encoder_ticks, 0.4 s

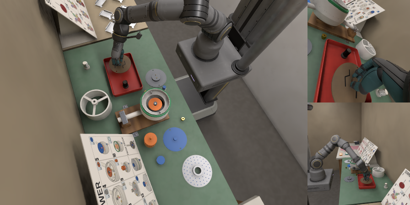R joints -22 43 -56 104 83 67 -114, 504 -76 61, -1 0 -100, 74 67 0, 8, tips 13 24 104, 20 45 105, 5 45 105. Torso joints 499. Base. Camera 575 450 804, -19 -33 -92, -93 37 5
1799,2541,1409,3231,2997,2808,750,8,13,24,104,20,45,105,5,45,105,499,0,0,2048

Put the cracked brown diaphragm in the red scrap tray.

1798,2541,1413,3239,3005,2798,740,0,14,38,99,18,38,102,5,38,101,499,0,0,2048
